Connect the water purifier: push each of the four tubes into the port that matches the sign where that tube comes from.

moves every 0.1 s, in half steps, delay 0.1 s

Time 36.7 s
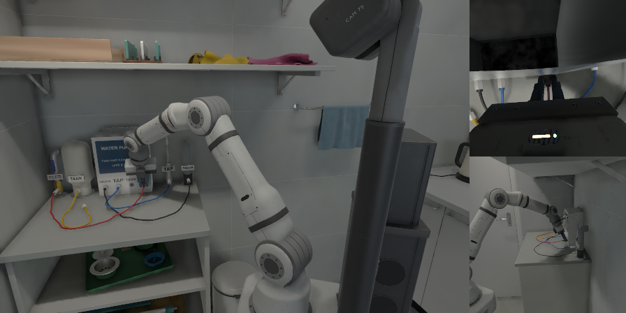C517 R411615514490591541597499524014e485530435

R498500504502500502500
R498500500
R501498496500500500500
hold
hold
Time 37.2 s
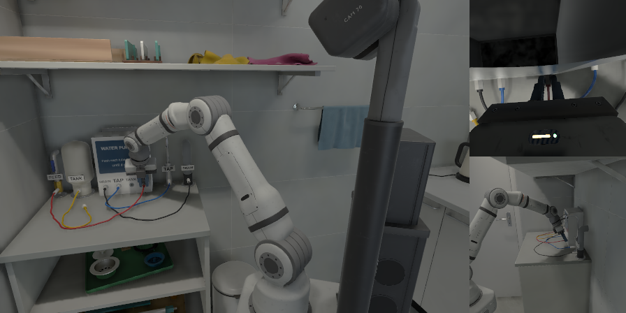C517 R411615514490591541597500524014e486530435

R500500498500500500514
R500500500
hold
hold
hold
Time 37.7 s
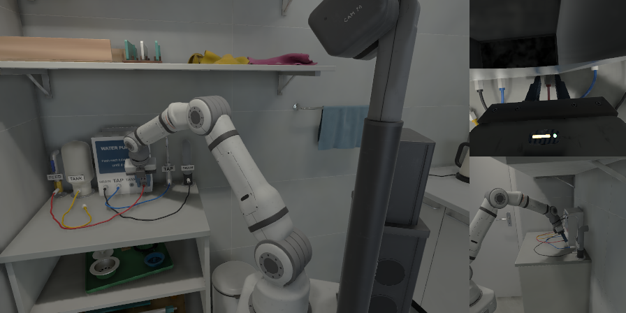C517 R411615514490591541597500524028e486530435

hold
hold
R499490494
R498480488
R485468472
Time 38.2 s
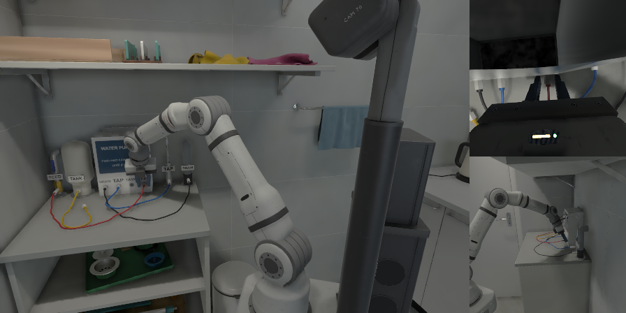C517 R411614513490591541597500524028e486529434

R471464458500498500500
R447466441500490500500
R428474432500482500500
R416488429500476500500
R412498430500472500500
